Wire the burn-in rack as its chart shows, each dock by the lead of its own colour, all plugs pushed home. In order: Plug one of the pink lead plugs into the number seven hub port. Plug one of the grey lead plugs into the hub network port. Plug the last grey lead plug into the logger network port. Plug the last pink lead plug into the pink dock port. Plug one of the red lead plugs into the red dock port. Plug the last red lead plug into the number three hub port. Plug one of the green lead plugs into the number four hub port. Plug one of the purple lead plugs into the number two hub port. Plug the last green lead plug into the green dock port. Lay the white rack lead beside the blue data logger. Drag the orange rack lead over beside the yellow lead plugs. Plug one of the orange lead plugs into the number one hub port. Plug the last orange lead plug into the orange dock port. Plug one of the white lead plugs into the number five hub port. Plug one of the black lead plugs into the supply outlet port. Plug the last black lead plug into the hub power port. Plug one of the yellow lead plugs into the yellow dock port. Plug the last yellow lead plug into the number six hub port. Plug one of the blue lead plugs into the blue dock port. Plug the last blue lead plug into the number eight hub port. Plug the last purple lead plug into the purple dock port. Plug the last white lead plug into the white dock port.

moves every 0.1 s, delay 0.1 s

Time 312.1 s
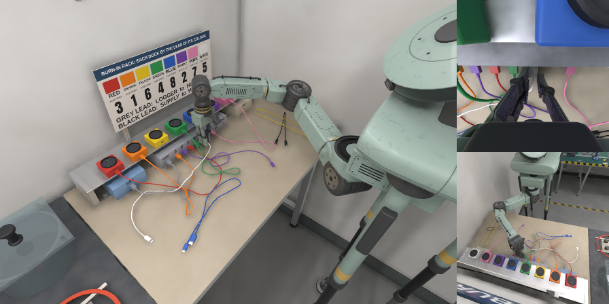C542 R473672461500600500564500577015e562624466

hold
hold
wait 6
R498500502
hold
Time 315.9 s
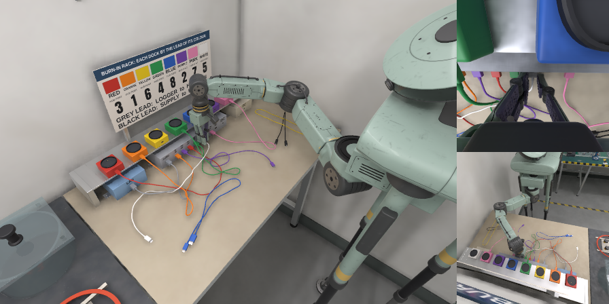C542 R471672462501600499564500577015e559625465

R501500499
hold
hold
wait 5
R501500499500500500514
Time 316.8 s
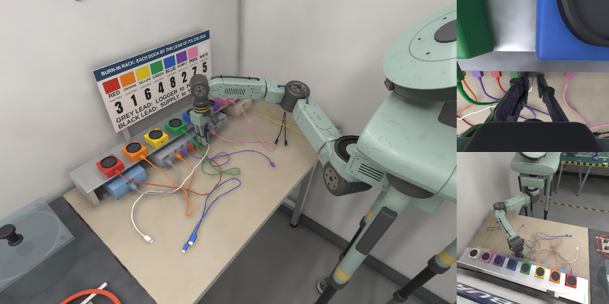C542 R471672462500600500564500577015e561625466

R501500499500500500507
hold
hold
hold
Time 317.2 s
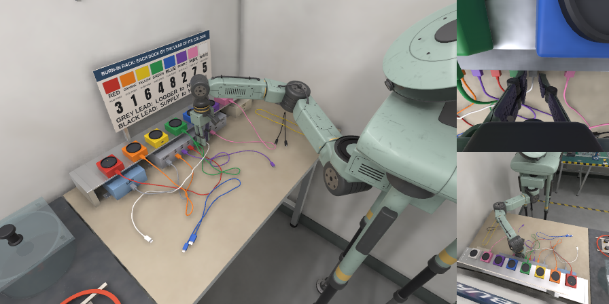C542 R471672462500600500564500577022e561625466

hold
R500490499
R502479498e500487497
R510469497500497500500
R520465497500492500500
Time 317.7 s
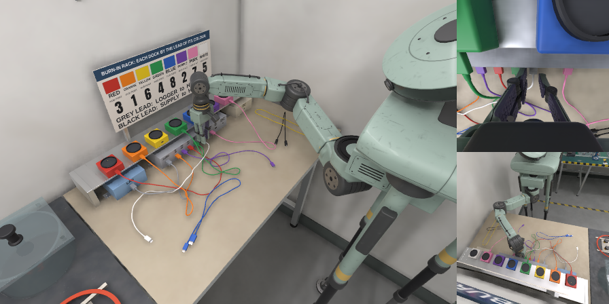C542 R472668461500600500564500577022e561623465

R530471498500487500500
R538479497500483499500e533491505
R541484498500481499500
R539486499499481500500
